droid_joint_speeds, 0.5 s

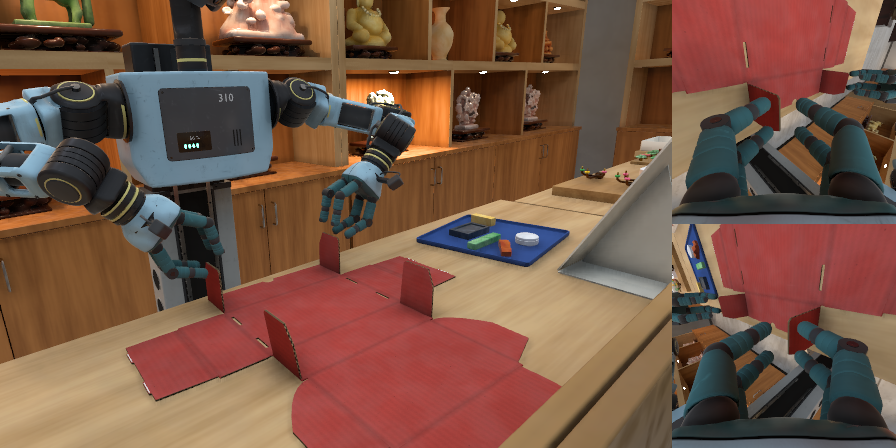R joints 53 77 -64 126 -68 56 -54, 376 -137 98, 1 70 -71, 0 -71 -70, 26, tips 19 -20 131, 19 22 131, -19 20 131, -19 -20 131. L joints 38 73 -47 126 -73 59 -51, 376 130 98, 1 -70 -71, 1 -71 70, 25, tips 19 20 131, 19 -22 131, -19 -20 131, -19 20 131. Torso joints 614. Base. Camera 1047 -365 342, -77 57 -28, 60 80 -4

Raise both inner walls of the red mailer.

[-0.05, -0.14, 0.07, -0.87, 0.25, 0.42, -0.70, 0.78, 0.000, 0.000, 0.000, 0.000, 0.000, 0.000, 0.000, 0.000, 0.000, 0.000, 0.000, 0.000, 0.01, -0.12, 0.06, -0.83, 0.23, 0.40, -0.70, 0.78, 0.000, 0.000, 0.000, 0.000, 0.000, 0.000, 0.000, 0.000, 0.000, 0.000, 0.000, 0.000, 0.000, 0.000, 0.000, 0.000]
